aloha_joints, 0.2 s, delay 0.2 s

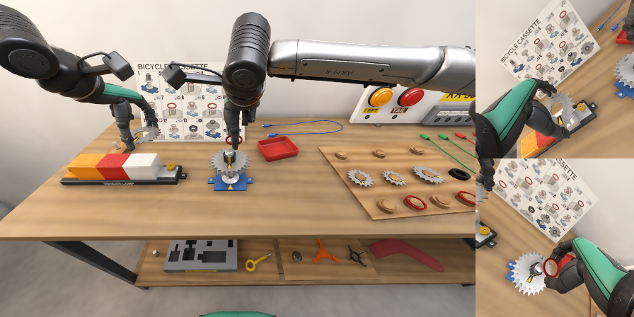R joints 117 28 -90 110 -109 85 -102, 492 10 1046, 1 -1 -100, 100 8 1, 38, tips 15 18 124, 24 71 125, 7 70 125, -10 42 57, -22 41 52. L joints 140 71 -114 121 82 -69 47, 497 241 1057, 1 1 -100, -100 9 -1, 83, tips 15 4 125, 24 -94 126, 6 -94 125, -10 -43 56, -22 -42 51. Torso joints 218. Base. Head 0 33. Camera 157 1 1274, 74 0 -67, 0 -100 0
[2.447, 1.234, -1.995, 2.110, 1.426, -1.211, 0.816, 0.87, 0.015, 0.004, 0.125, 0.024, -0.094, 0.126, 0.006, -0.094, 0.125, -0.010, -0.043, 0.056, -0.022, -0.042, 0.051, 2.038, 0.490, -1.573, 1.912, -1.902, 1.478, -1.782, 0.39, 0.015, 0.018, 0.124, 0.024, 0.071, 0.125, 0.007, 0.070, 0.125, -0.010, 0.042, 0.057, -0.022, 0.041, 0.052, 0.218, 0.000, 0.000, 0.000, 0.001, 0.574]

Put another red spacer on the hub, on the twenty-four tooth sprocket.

[2.447, 1.236, -1.995, 2.110, 1.427, -1.211, 0.815, 0.72, 0.015, -0.002, 0.126, 0.024, -0.090, 0.126, 0.006, -0.090, 0.125, -0.011, -0.043, 0.055, -0.022, -0.042, 0.050, 2.010, 0.461, -1.598, 1.916, -1.945, 1.460, -1.740, 0.24, 0.015, 0.026, 0.123, 0.023, 0.068, 0.125, 0.006, 0.067, 0.124, -0.010, 0.042, 0.057, -0.022, 0.041, 0.052, 0.218, 0.000, 0.000, 0.000, 0.002, 0.575]
